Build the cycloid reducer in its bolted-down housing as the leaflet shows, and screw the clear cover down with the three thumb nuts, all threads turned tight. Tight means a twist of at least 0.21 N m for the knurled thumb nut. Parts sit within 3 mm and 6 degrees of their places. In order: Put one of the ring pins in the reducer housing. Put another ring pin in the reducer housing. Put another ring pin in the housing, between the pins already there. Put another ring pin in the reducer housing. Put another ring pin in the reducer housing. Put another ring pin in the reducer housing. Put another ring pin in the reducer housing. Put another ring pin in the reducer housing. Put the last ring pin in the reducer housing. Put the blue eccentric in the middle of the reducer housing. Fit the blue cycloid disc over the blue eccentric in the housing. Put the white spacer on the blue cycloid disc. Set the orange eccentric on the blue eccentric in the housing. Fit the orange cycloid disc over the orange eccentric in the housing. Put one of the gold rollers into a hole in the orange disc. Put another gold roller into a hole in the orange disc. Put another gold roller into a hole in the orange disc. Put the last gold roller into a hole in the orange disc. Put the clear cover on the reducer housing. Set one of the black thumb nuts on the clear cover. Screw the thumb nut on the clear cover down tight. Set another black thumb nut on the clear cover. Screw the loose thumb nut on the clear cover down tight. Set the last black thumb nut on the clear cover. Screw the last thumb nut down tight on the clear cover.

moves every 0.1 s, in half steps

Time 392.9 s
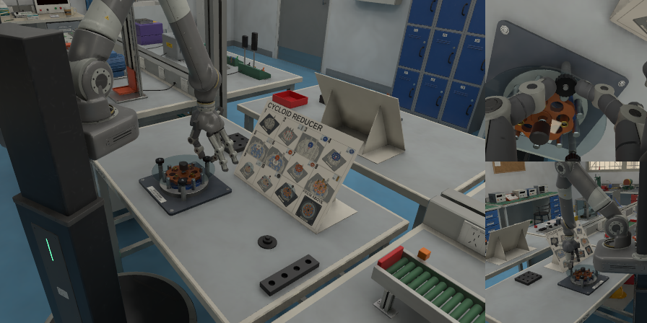C529 R472659541500600501581501442022t500476675i530597676m500521677r470595676e427502550

R500500500500570500500
R498502501499544498500
hold
R500500500
hold
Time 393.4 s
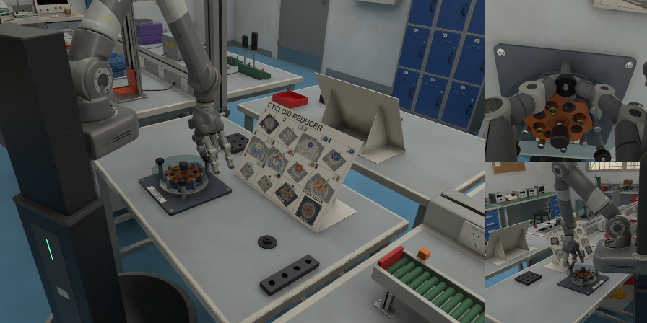C529 R472659541500600501563500423022t500476675i530597676m500521677r470595676e424505555

R500500500500502500500
R500500500500514500500
R500502500498526501500
R498502501498532501500
R498500501500530500500
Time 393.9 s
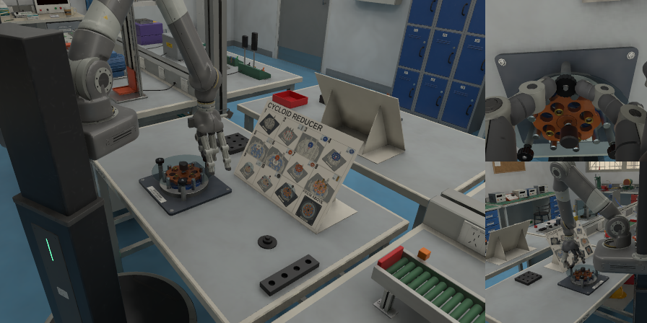C529 R472659541500600500548500412022t500476674i530597676m500521677r470595676e423506557

R497500500500518500500
Rt500524490i500499500m500461479
R494504499500502500500
hold
Ri500498500
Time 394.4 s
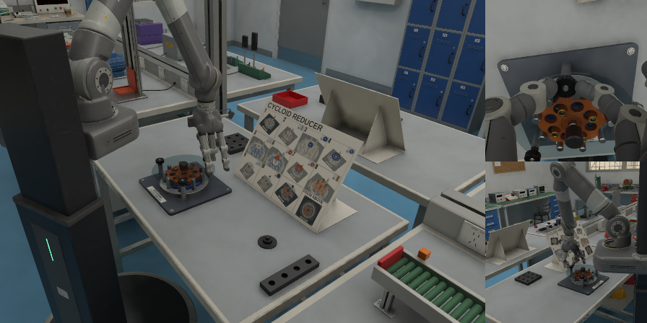C529 R472659541500600501543501410021t500477674i530596676m500521677r470595676e422506557

R494504499498502501500
R494504499498514501500
R494504499497526500500
R494504499497532500500
R497504500500530500500
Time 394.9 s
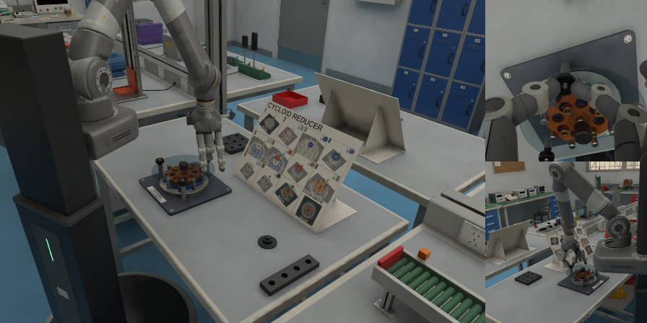C529 R472658540501600500525500403007t500485671i530594676m500515674r470595676e420507559

R497510502500518500500t500518493i500501500m500471487
Rt500515494m500471486r500501500
hold
R498512504t500516493m500469484
R501500502500500500500
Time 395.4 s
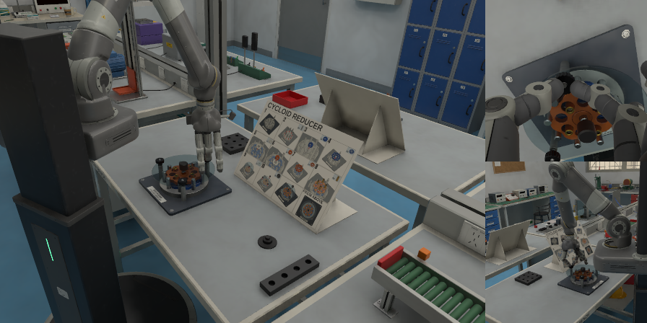C529 R472658540501600500520500402007t500485672i530595676m500515675r470596676e419507560

hold
R501502502
hold
R500500500
hold
hold
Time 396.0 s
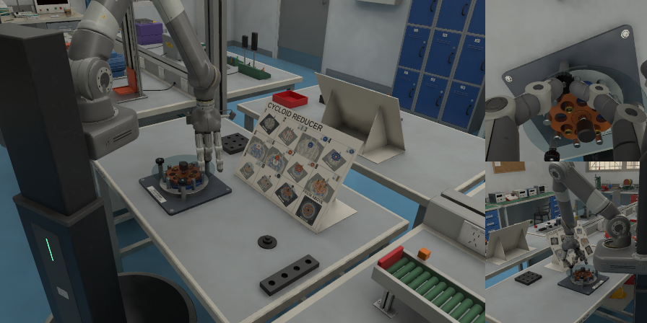C529 R472658540501600500520500402007t500484673i530595676m500514675r470596676e419507560

hold
Rm500469483
Rt500514493i500503499m500474486r500503498
Rt500502498i500514492m500490495r500514492
Rt500490502i500523486m500508501r500522486
Rt500486503i500521487m500514503r500520487
Rt500484504i500514490m500517504r500515488
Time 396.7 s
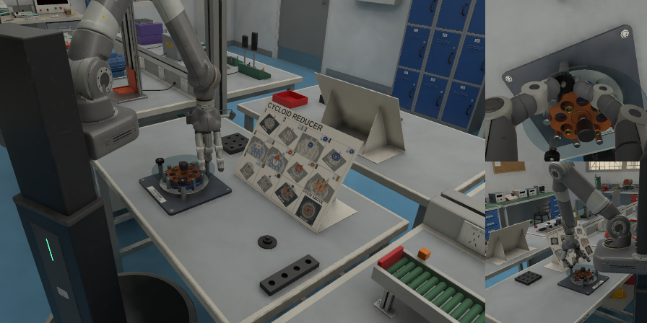C529 R472657540501600500520500402022t500477674i530618662m500523677r470617663e419507560

Rt500484504i500509493m500510502r500510492
Rt500492502m500503501r500506495
Rt500499500m500499500
R500504503501484502500t500502500m500499500
R498510504500462503500
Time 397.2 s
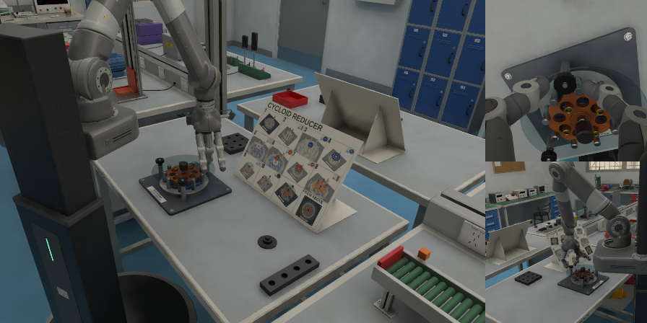C529 R472658541500600501529501404037t500468676i530624657m500528678r470625657e420507559

R500510503498440501500t500502500
R500504503500426500500
R500500500502420499500
R502500499500418500500t500502500m500499500
R501500502500424500500t500502499m500498499
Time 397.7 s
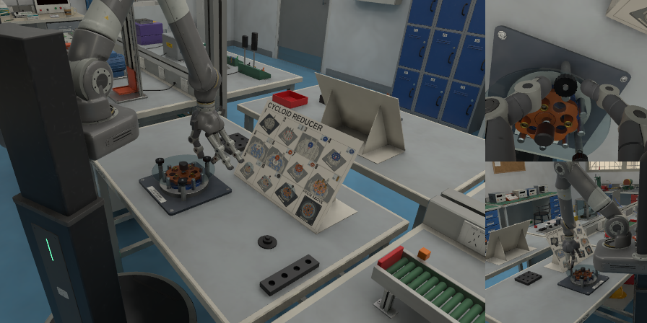C529 R472659541500600500585500447035t500470676i530624657m500528678r470625657e426503552

R500500503500434500500t500509497i500498501m500487496r500496503
R499500498500456500500t500516495i500495504m500477492r500493506
Rt500523491i500493506m500467485r500493506
R500500500500498500500t500525490i500493505m500463482r500492506
Rt500526489i500494504m500463481r500492506
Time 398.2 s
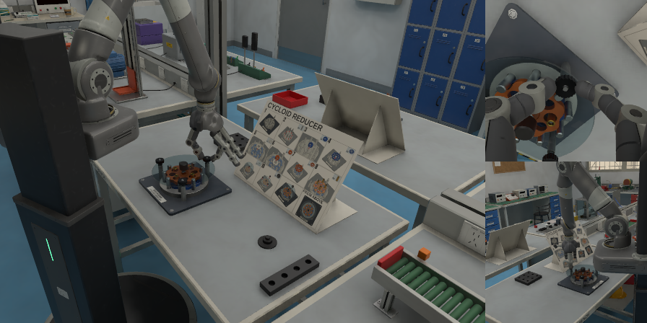C529 R472659541500600500596500472022t500476674i530612667m500521676r470616664e428502548

Ri500495503r500492506
Ri500499501r500492505
Rr500492505
Ri500503498r500492505
Rr500492505
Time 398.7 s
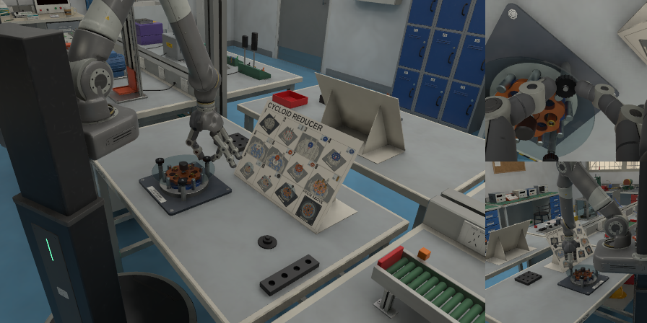C529 R472659541500600500596500471022t500476674i530607671m500521676r470604672e428502548

R500498500500516500500
R500498500500544500500
R499500498500560500500
R499500498500564500500
R500500500500548500500
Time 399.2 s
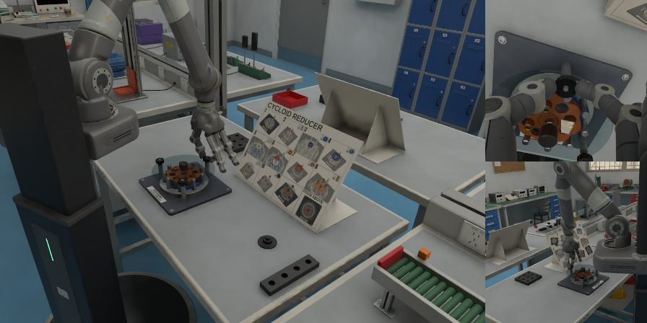C529 R472659542500600501575500433021t500477674i530605672m500521676r470599675e426503552

R499500498500522500500
hold
hold
R494502495498504501500
R494504495498530501500
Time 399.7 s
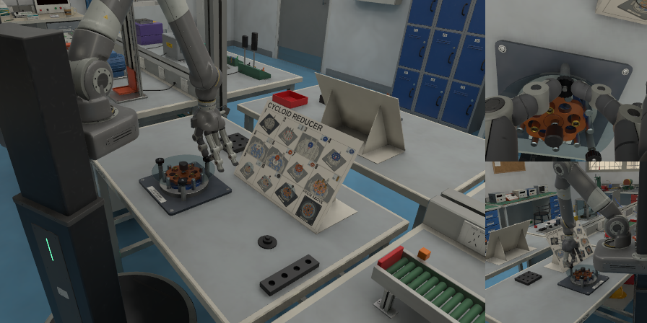C529 R473658541500600501568501426008t500484671i530605672m500515674r470599675e425503553

R490510497498558501500t500516494m500471487e485520535
R490512500498572501500t500514494m500471486e480526541
R490512500498568501500e485526538
R491514501500544503500t500516493m500470485
hold
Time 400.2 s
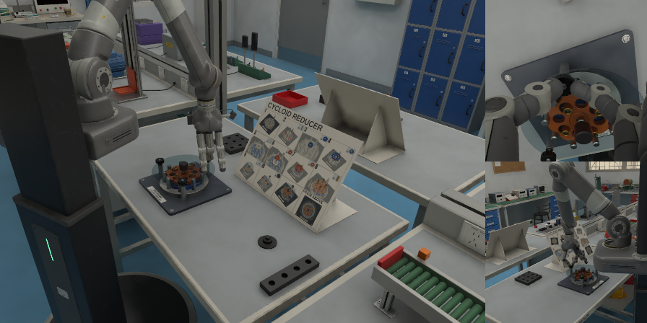C529 R473658540500600500524500403008t500484672i530605672m500515674r470599675e420507560

hold
R501500502500500500500
hold
hold
hold
R500500500500500500500
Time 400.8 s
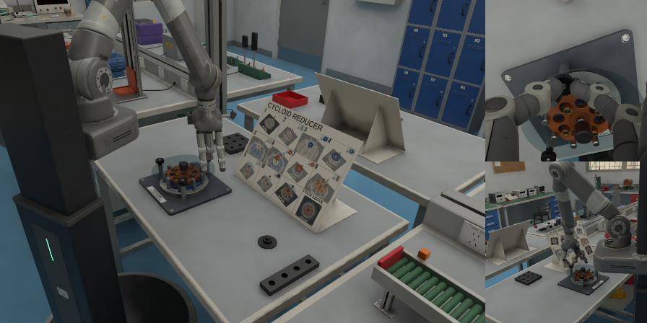C529 R473657540500600500524500403008t500484672i530605672m500515675r470599675e420507559

hold
Rm500470483
hold
Ri500503498
Rt500514494i500505496m500474487r500503498
Rt500502499i500510493m500490496r500512492
Rt500490503i500516488m500508502r500520487
Rt500487503m500514503r500518488
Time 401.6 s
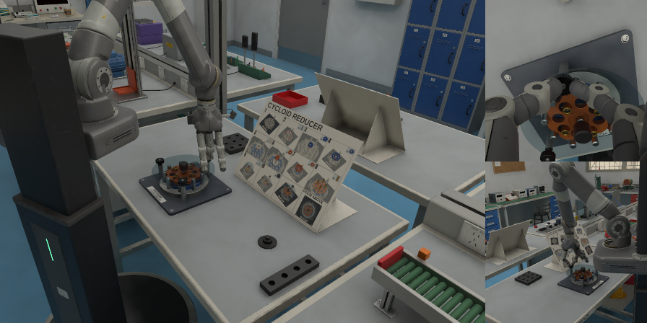C529 R473657540501600500524500403008t500483673i530612668m500514675r470610668e420506559

Rt500484504i500509493m500517504r500515488
Rt500485503i500505496m500510502r500508493
Rt500494501i500505496m500503500
Rt500499500i500505496
R498504501500486500500t500502500
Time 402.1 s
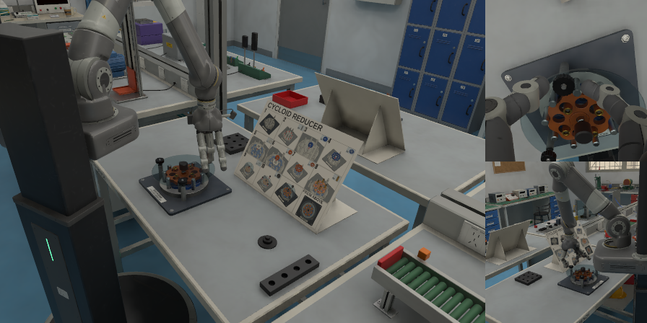C529 R473657540501600500524500403038t500467676i530623659m500528678r470625657e420507559

R493512505500464500500
R492512503500442500500
R497506500500426500500i500502498
R500500500500418500500
R501500502500418500500t500502499i500502498
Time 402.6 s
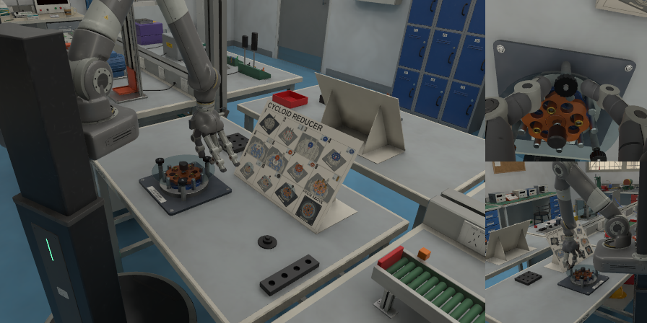C529 R472659541500600500573500432036t500469676i530623659m500528678r470625657e425504553

R501500502498424501500t500506499m500496500
R500500500498436501500t500506500
R500500500500458500500m500496500
R499500498501482502500t500499500m500496500
Rm500496500
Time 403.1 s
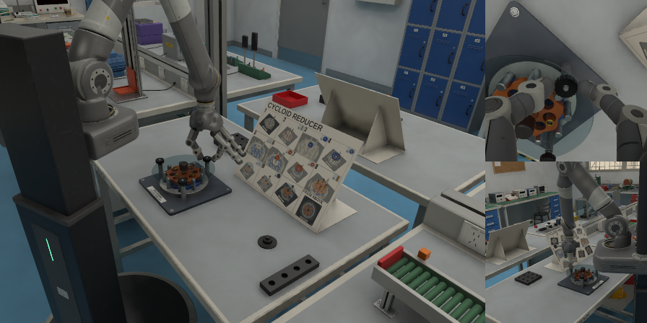C529 R472659541500600500597500475027t500473676i530622659m500524678r470625657e429502547

Rm500499500
Rt500513496i500501499m500485494r500497503
Rt500523492i500497502m500470487r500493506
Rt500529488i500493505m500460479
Ri500492506r500492506
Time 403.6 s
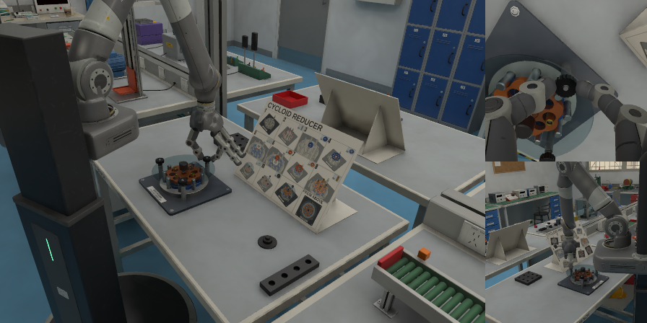C529 R472659541499600500597501475022t500476675i530616665m500521677r470619662e429502547

Rt500527488i500495504r500492506
Ri500498501r500492506
Rr500492505
Ri500499500r500492505
Ri500495503r500492505
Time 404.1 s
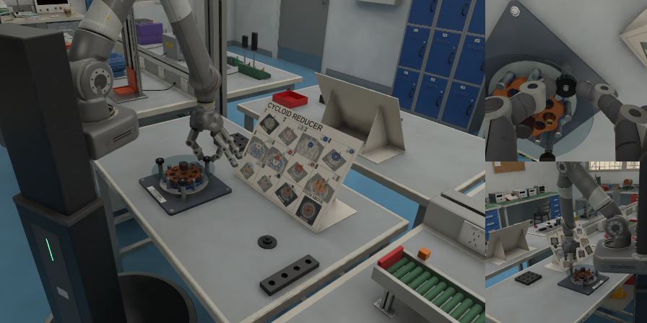C529 R472659541499600500597501475022t500476675i530608670m500521677r470607670e429502547

Ri500493504r500492505
R500498500500508500500
R500498500500530500500
R500500500500554500500i500496502
R500500500500564500500
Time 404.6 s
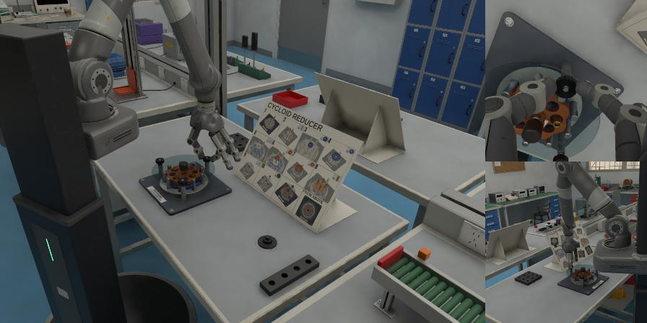C529 R472659542499600501589501455021t500477675i530601674m500521677r470600675e427502550

R497500495499558498500
R495500493499536498500t500525489i500497501m500460479
R494500492
hold
Ri500497501
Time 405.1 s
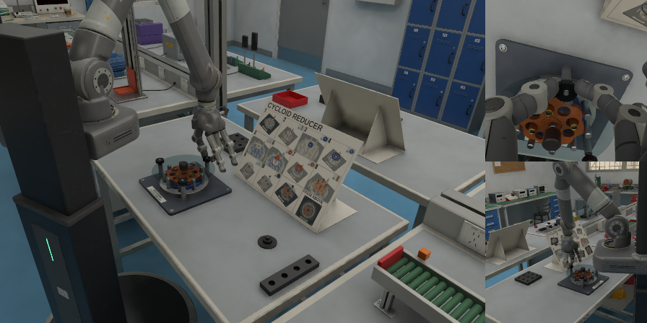C529 R473659543500600501574500432018t500479674i530597675m500520677r470600675e425504553

R499498498500500500500
hold
Rm500467483
hold
Rt500515493i500501500m500471483
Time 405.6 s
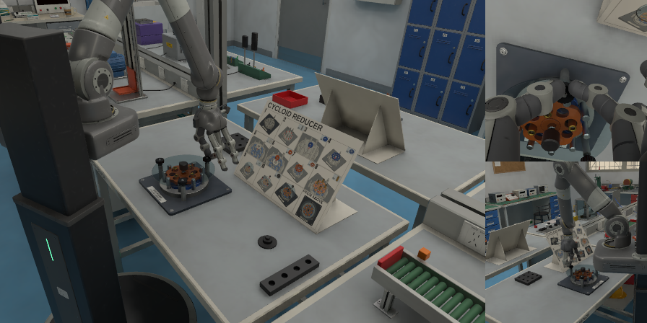C529 R474658543501600502574500432003t500487671i530594676m500513675r470600675e425503552

Rt500509497i500507497m500479489r500505497
Rt500495502i500517491m500497498r500513492
Rt500485505i500522486m500512503r500522484
Rt500482505i500520486m500516504r500519486
Rt500479506i500515488m500517504r500513490
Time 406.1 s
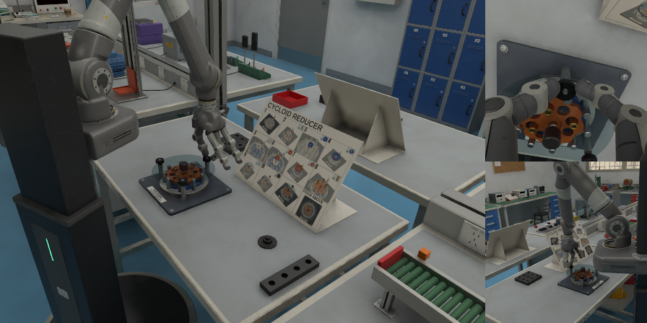C529 R473658542501600501573501432025t500476675i530618662m500524678r470621660e425503552

Rt500482504i500509493m500509501r500506495
Rt500493501m500502500
R499500498500496500500t500501499
R495502496498478501500t500504499m500498500r500503497
R493502493498456501500
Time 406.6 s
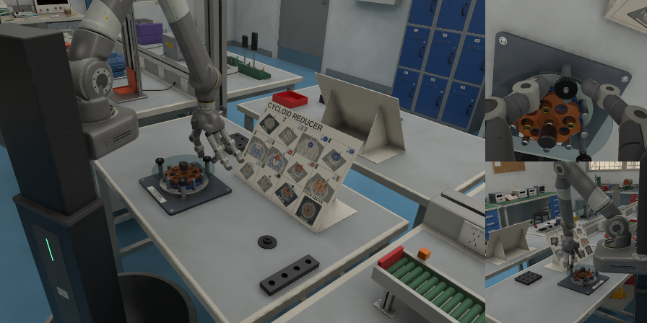C529 R472659542500600500581500442037t500468676i530625657m500529678r470622660e426503552

R495500493498434501500
R498500497500422500500
R500500500500418500500
R501500502500420500500t500504500m500496500r500502498
R501500502500428500500t500505500m500495500
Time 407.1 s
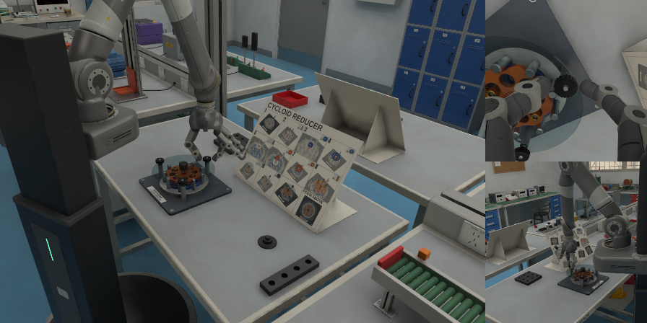C529 R472659541500600500599500511033t500471676i530625657m500526678r470622659e431500544

R500500500500440500500t500505500m500494500
R500498500500464500500t500505500m500494500
Rt500501500m500494500
R500500500t500505499m500493498
Rt500515494i500495504m500478490r500500499
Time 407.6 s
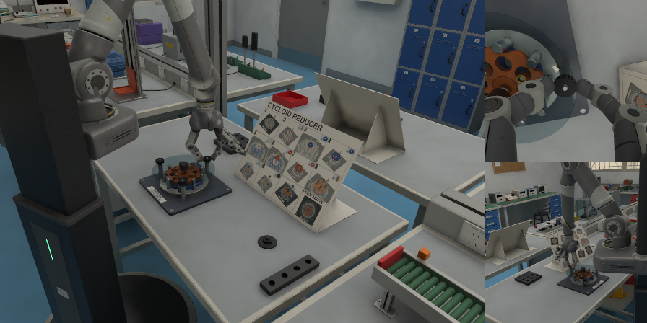C529 R472659541500600500594500533025t500473676i530625657m500521679r470621660e432499541

Rt500525489i500493506m500464481r500496503
Rt500529487i500493506m500460478r500493505
Ri500492506m500459478r500494505
Ri500492506r500496503
Ri500492506
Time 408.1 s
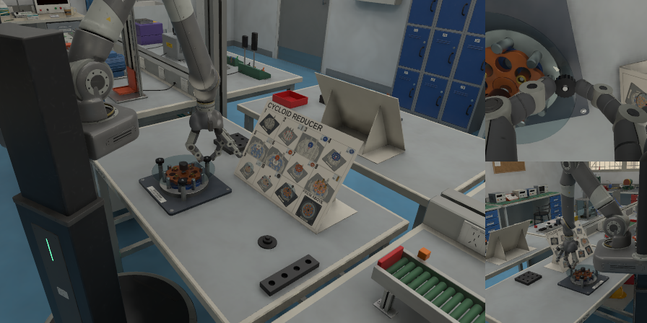C529 R472659541500600500594500533022t500475675i530613666m500520678r470610669e432500541

Ri500492505r500498501
Ri500492505
Ri500493504
Ri500492504r500496502
Rr500495503
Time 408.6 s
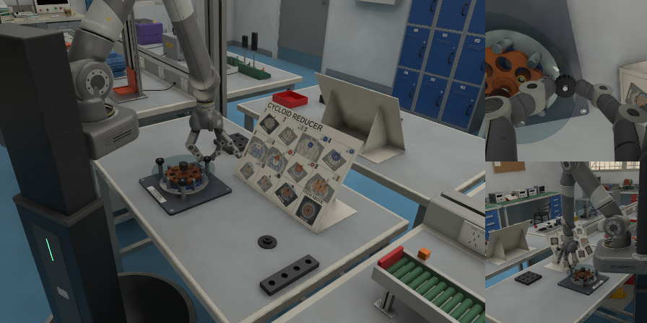C529 R472659541500600500594500533022t500475675i530601673m500520678r470606671e432500541

Ri500494503r500495503
Ri500494502r500495503
hold
hold
R502498499500528500500
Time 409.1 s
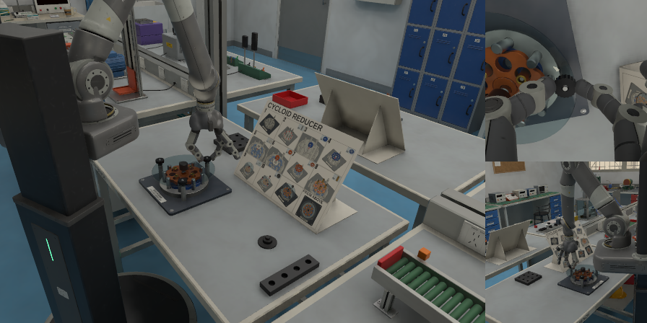C529 R472659541500600500595500531022t500475675i530594676m500520678r470601674e432500541

R500498497500554500500
R500498500500562500500
R500498497500560500500
R500500493500538500500
R500500490500514500500
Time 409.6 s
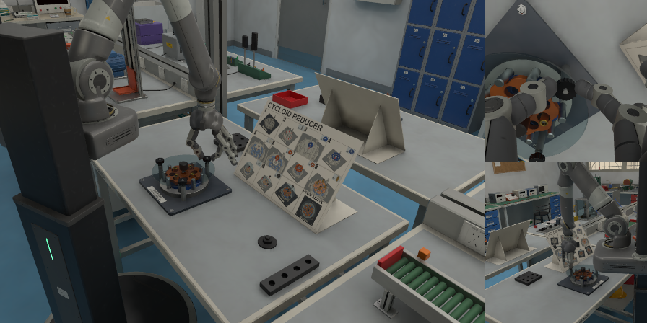C529 R472659543500600501599500486020t500477675i530594676m500520678r470601674e430501545

hold
hold
R500500497500500500500
hold
hold
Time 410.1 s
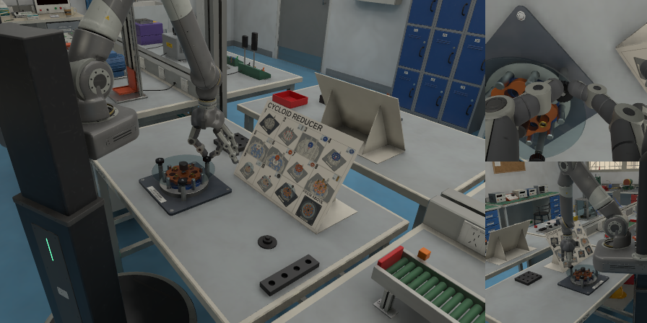C529 R473658544500600502599501485004t500485672i530594676m500512675r470601674e429500545

Rt500516493i500501500m500470482
R494508487
Ri500502500r500501499
Rt500507498i500510495m500482491r500508495
Rt500493502i500520489m500503499r500514491
Rt500486504i500518489m500515502r500516489
Rt500483504i500516489m500517503r500515489
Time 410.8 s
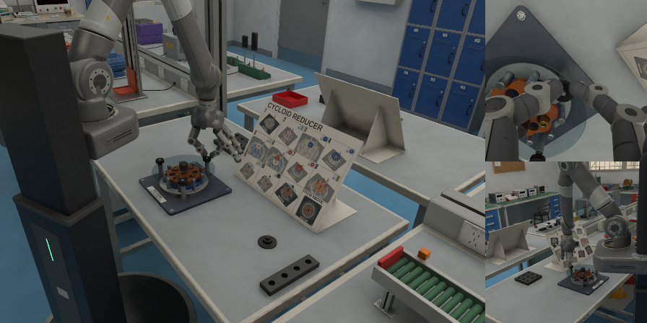C529 R473658543500600502599501485010t500483672i530612667m500516675r470612667e429500545

Rt500482505i500513490m500517504r500512490
Rt500486504m500507502
Rt500495501m500501500
R497500500499492498500t500502500m500498500
R497500495497472500500t500504499
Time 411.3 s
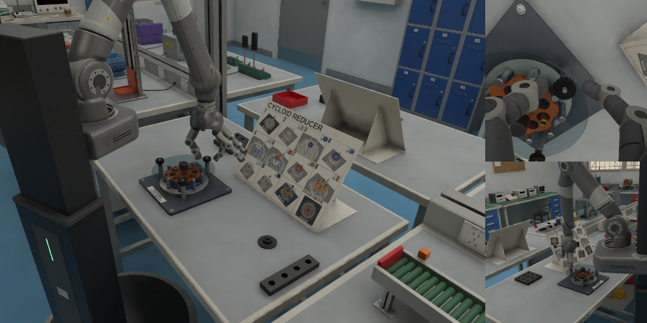C529 R472659542500600501599500488041t500466677i530624657m500530678r470624657e430501545

R497500492498448501500
R501500494500430500500
R500500497500420500500
R500500500500418500500t500501500
R500500500500422500500t500505500m500494500
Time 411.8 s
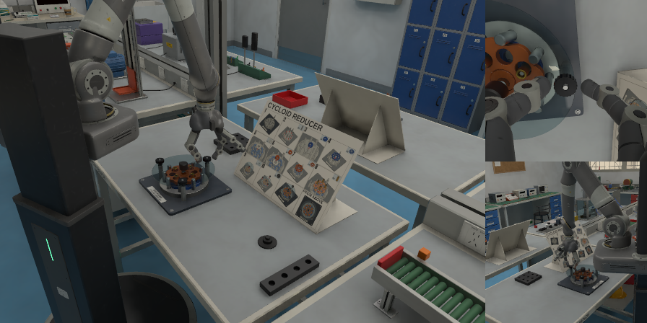C529 R472659541500600500586500551037t500469676i530625657m500529679r470624657e433499538

R500500500500432500500
R500500500500448500500t500505500m500494500
R500500500500472500500t500505500m500494500
Rt500501500m500494500
Rt500507498i500499501m500488496r500499501
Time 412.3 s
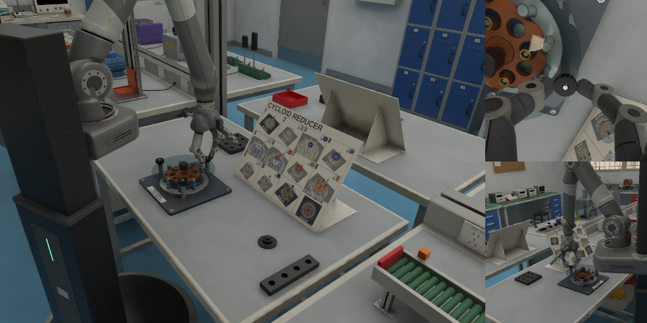C529 R472659541500600500559500580025t500473676i530625657m500522679r470624657e436498535

Rt500518493i500496503m500473487r500496504
R500500500t500528488i500492507m500460478r500493506
Rt500528487i500493506m500460477r500492506
Rt500529487i500492506m500459477r500492506
Ri500492506r500492506
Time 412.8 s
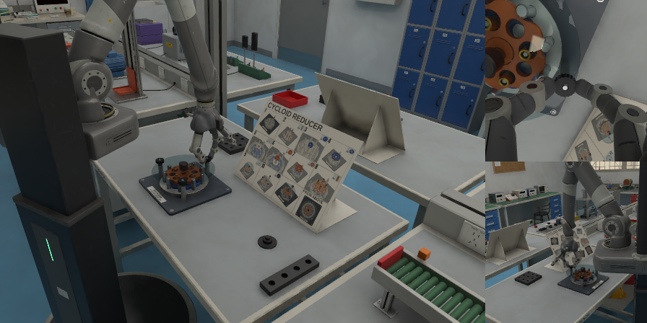C529 R472659541500600500560500580022t500475675i530614666m500520678r470615665e436498535

Ri500493505r500492505
Ri500492505r500492505
R500498500500508500500r500492505
R500498500500532500500i500494503r500492505
R500498500500554500500i500494503r500492505
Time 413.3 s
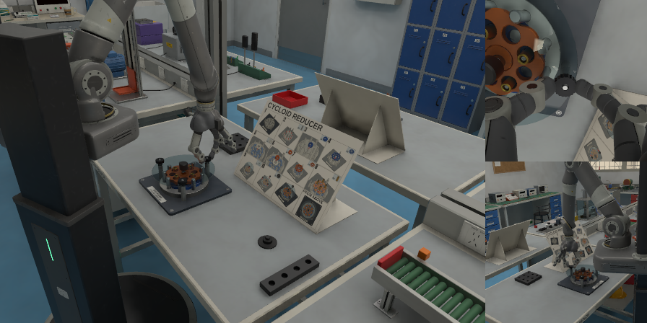C529 R472659541500600500572500569022t500475675i530604672m500520678r470603672e435498536

R500498500500564500500i500494503r500492504
R500500500500558500500t500528488i500494503
R504502495500532500500i500494503r500496502
hold
hold
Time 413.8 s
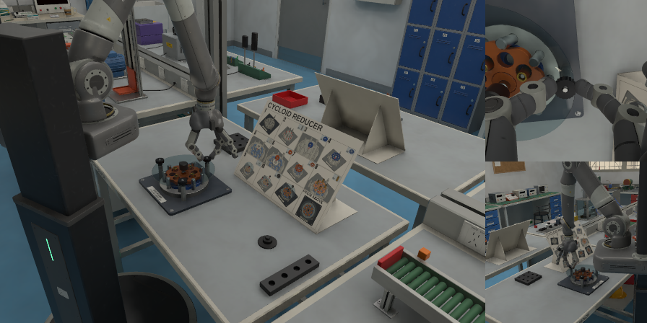C529 R471659542499600500590501543020t500477675i530596676m500520678r470596676e433499539

R503502493499516498500
R504502492499530498500
R503502493499532498500
R502504496500530497500e493504515
R500506497499520498500
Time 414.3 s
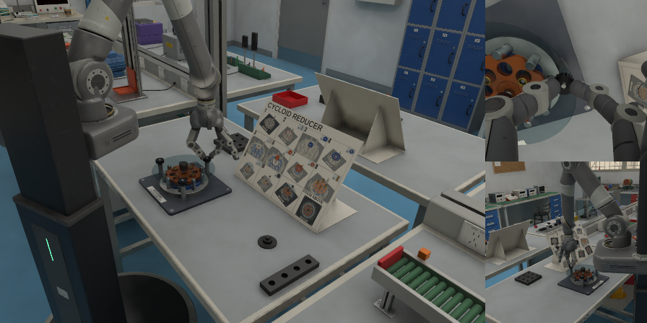C529 R472658541500600501598500521007t500483672i530596676m500513675r470595676e431499541

Rt500520492m500468484
Rm500469483
Rt500518492m500468482r500500499
R500500500500500500500t500519491m500467481
Ri500499500m500466481
hold
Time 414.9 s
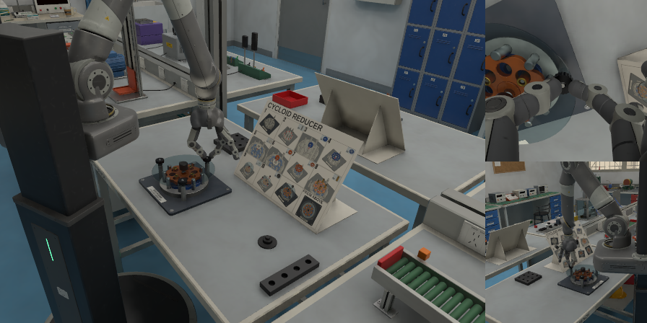C529 R473657542500600500598500521007t500483673i530595676m500513675r470595676e430499542

hold
R500500500500500500500
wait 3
Rr500499501
Rt500517492i500504498m500472484r500503499
Rt500504498i500515492m500490494r500513494
Rt500491502i500521488m500510501r500522487
Rt500486503i500522486m500516503r500521486
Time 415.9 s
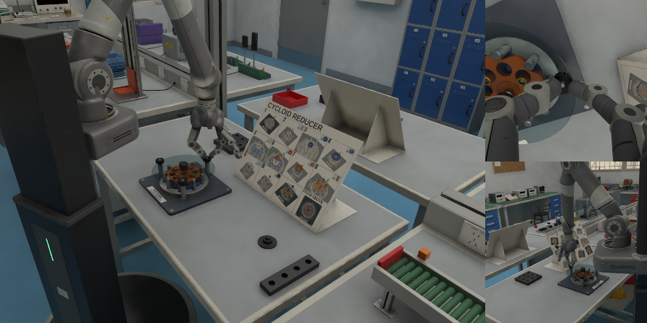C529 R473657542500600500598500521008t500482673i530607670m500513675r470607670e430499542

Rt500484503i500517487m500519503r500516489
Rt500484503m500511502r500511492
Rt500488502m500503500
Rt500498500
R499498498t500503500
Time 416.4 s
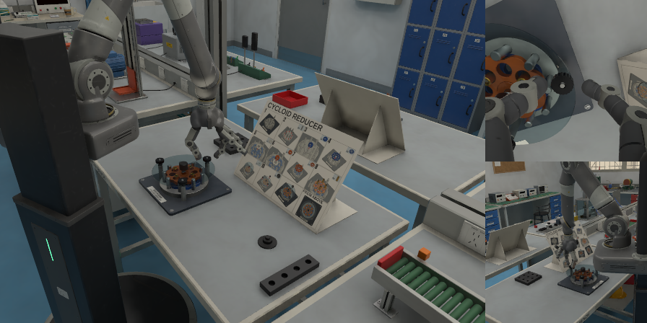C529 R473657542500600500598500521042t500465676i530624657m500530678r470624658e430499542

R496496498500502500500
R494482499r500502498
R496458501500502500500t500499500m500501500
R490434502500506500500t500491500m500510500
R480420507500512500500t500489500m500511500
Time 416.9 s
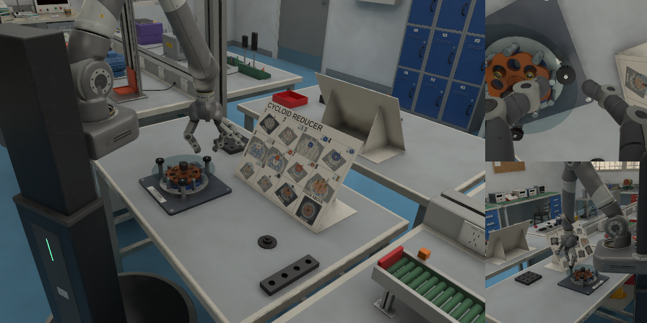C529 R471649542500600500598500518042t500466676i530624657m500531678r470623659e421494538

R466422511498520501500e421458443
R457428515498526501500e431462429
R454432518498528501500e440466418
R454430518500528503500
R457426515500526503500
